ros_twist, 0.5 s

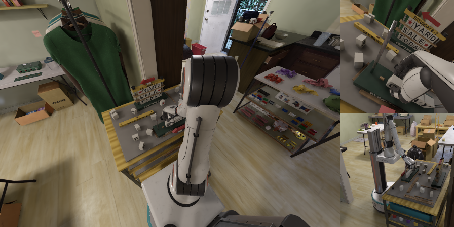R 479 -154 82, 1 8 -100, 100 3 1, 30, tips 21 42 176, 34 94 178, 10 93 178, -15 60 80, -31 59 73. Base. Head -31 49. Camera 8 115 804, 56 -34 -75, -52 -85 0

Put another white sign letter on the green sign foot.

twist: {linear: {x: 0.002, y: -0.007, z: 0.040}, angular: {x: 0.00, y: 0.00, z: 0.00}}
gripper: {position: 0.056}
thumb: {thumb_x: 0.000, thumb_y: -0.027, thumb_z: 0.000}
index: {index_x: 0.000, index_y: 0.023, index_z: 0.000}
middle: {middle_x: 0.000, middle_y: 0.024, middle_z: 0.000}
ring: {ring_x: 0.000, ring_y: -0.003, ring_z: 0.015}
little: {little_x: 0.000, little_y: -0.001, little_z: 0.011}
cmd_vel: {linear: {x: 0.000, y: 0.000}, angular: {z: 0.000}}
head: {pan: 0.00, tilt: 0.00}
